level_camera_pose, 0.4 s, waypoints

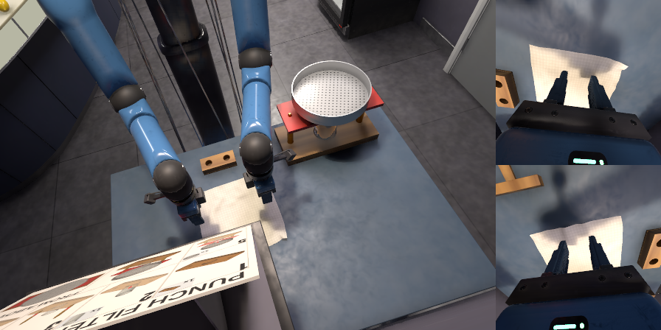R -255 793 341, 0 100 0, -27 0 96, 40. L -58 794 397, 0 100 -1, 27 -1 -96, 40. Base. Camera 886, -11 84 53, 99 13 0
R436698335500600500473500596040 L486698349500600499527499404040 B500500500

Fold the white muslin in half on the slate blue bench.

R438718333500600500470500595040 L488718349500600500530500405041
